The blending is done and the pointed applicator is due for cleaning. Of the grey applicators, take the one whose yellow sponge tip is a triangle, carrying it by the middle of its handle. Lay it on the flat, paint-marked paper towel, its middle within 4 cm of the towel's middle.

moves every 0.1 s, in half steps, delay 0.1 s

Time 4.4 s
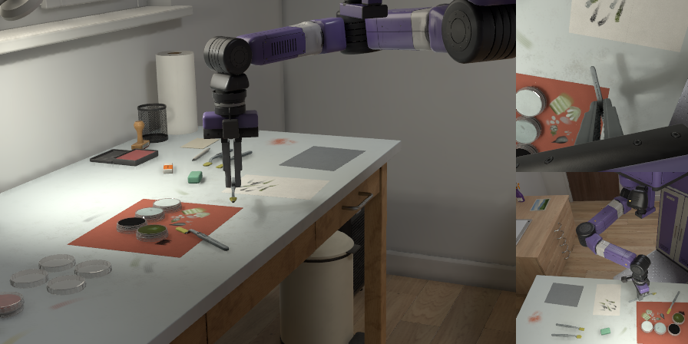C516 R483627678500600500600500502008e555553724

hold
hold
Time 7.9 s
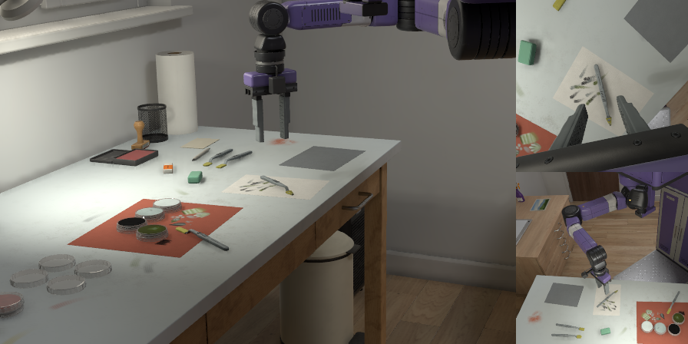C516 R505612722500600500591500542050e589543735

hold
hold
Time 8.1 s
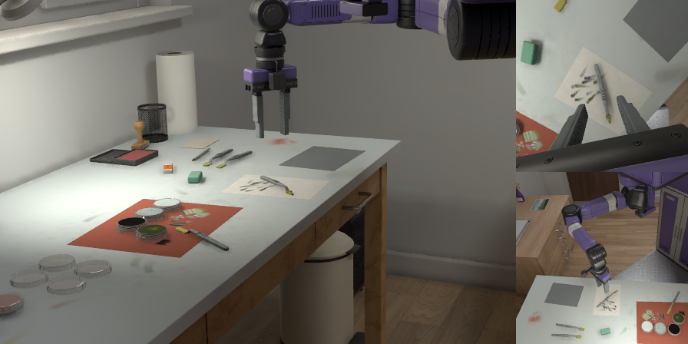C516 R505611722500600500591500542050e589542735

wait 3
R500498500
hold
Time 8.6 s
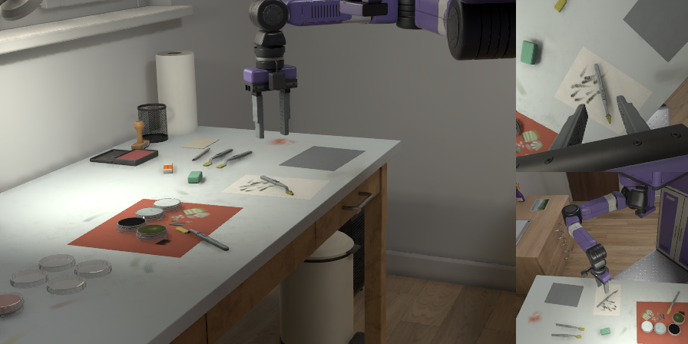C516 R505611722500600500591500542050e589542735

hold
hold
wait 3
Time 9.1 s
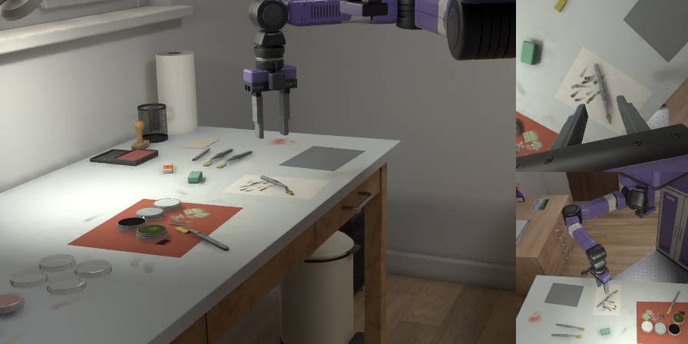C516 R505611722500600500591500542050e589542735

hold
hold
hold
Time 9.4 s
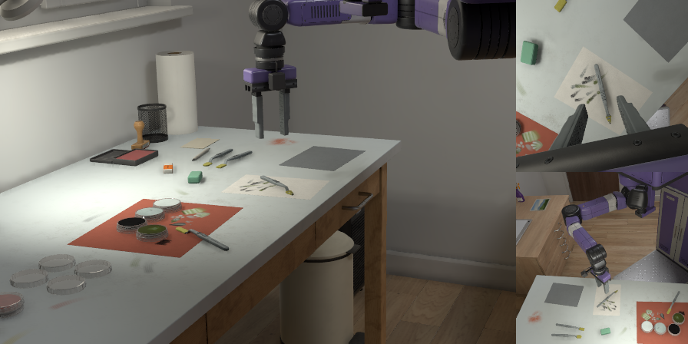C516 R505611722500600500591500542050e589542735

hold
hold
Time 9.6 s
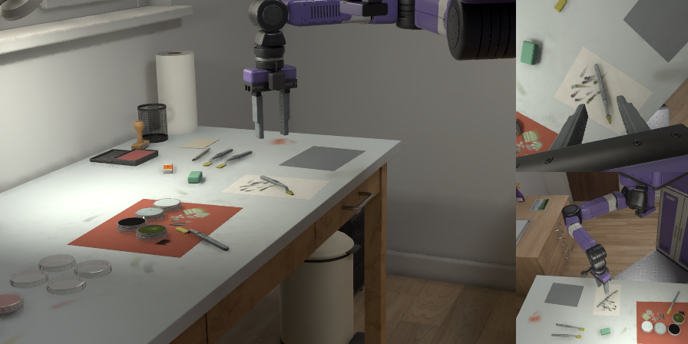C516 R505611722500600500591500542050e589542735

hold
hold
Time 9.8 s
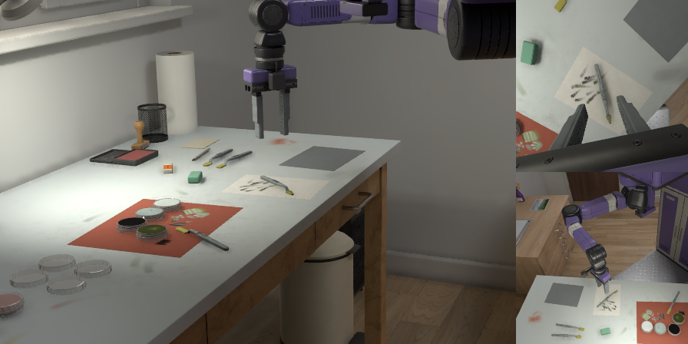C516 R505611722500600500591500542050e589542735

hold
hold
